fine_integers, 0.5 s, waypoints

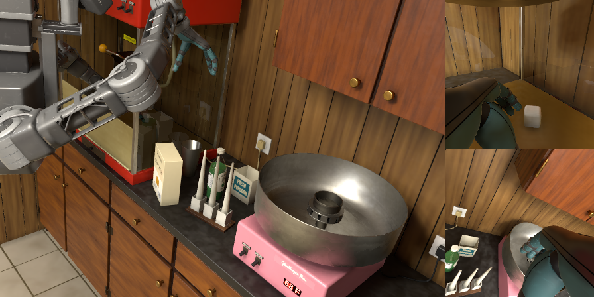R 529 40 575, 0 0 -100, 100 0 0, 96, tips 15 -12 123, 21 106 124, 4 106 125, -13 107 122. L 457 792 76, 54 26 -80, 18 -97 -18, 76, tips 15 -1 124, 21 -92 125, 4 -92 126, -12 -93 122. Base. Camera 216 -1271 997, 29 84 -46, 96 -26 13
52883,4008,57539,22218,22209,-9,9600,1493,-1202,12307,2111,10564,12424,394,10632,12533,-1255,10667,12163,45665,79178,7627,-27747,-1798,-8573,7559,1488,-148,12440,2087,-9197,12516,378,-9216,12556,-1247,-9254,12171,0,0,0

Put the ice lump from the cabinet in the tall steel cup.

52872,4017,57529,22223,22219,-8,9600,1492,-1200,12307,2113,10562,12425,393,10631,12533,-1256,10666,12164,44694,86538,5202,-27276,-121,-7964,7482,1494,-155,12442,2083,-9213,12515,381,-9231,12557,-1244,-9269,12170,3,15,-4
